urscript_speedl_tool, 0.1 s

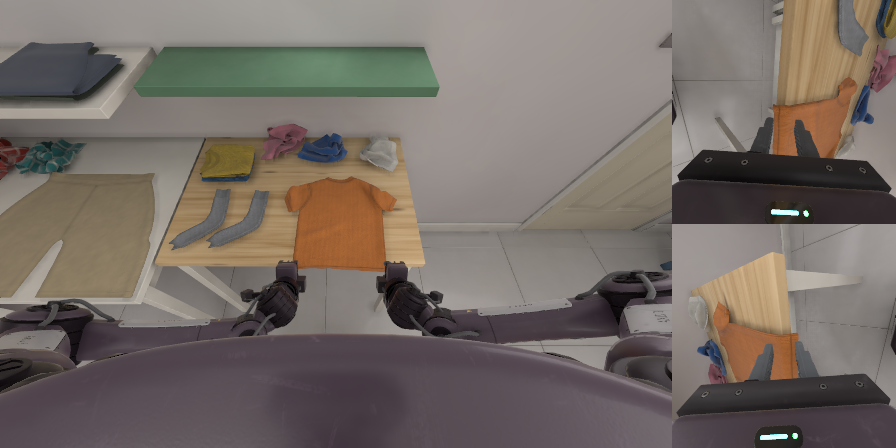R 149 679 261, 1 74 67, -2 67 -74, 30. L -121 680 263, 1 74 67, -1 -67 74, 30. Base. Head 0 58. Camera 719, 0 85 53, 100 0 0

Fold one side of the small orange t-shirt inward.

speedl(in_tool([-0.011, -0.008, -0.026, -0.14, 0.06, 0.52]), a=5) # right
rq_move(185) # right
speedl(in_tool([0.009, 0.034, -0.028, 0.14, 0.11, -0.34]), a=5) # left
rq_move(179) # left
set_base([0.000, 0.000, 0.00])
set_head([0.00, 0.00])
